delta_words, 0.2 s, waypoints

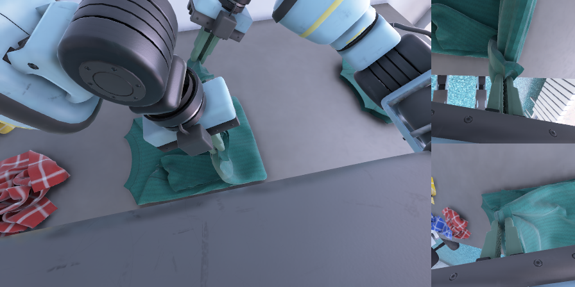R -38 294 371, -49 87 -10, 85 50 18, 8. L -1 294 146, 32 94 6, 92 -33 19, 3. Base. Head -12 63. Camera 1252, 0 89 45, 100 0 0

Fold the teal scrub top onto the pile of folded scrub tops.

R left 22 down 20 near 4 tipright 1 close 1 L left 21 down 20 near 4 tipaway 0 close 2 B500500500
